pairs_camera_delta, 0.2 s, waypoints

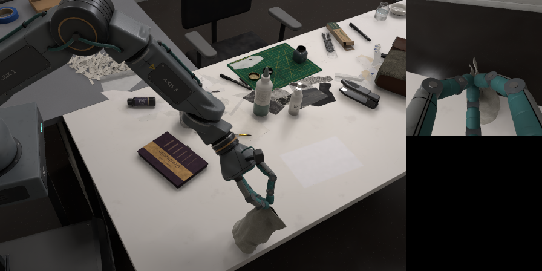R 143 153 919, 57 82 9, -82 57 6, 1, tips 0 -8 144, 7 4 143, -8 2 143. Camera 1683, 0 -70 -71

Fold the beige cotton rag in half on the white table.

position x=+0 y=+0 z=+0 grip=-1 thumb thumb_x=+0 thumb_y=+6 thumb_z=-4 index index_x=-10 index_y=-6 index_z=-6 middle middle_x=+12 middle_y=-5 middle_z=-7
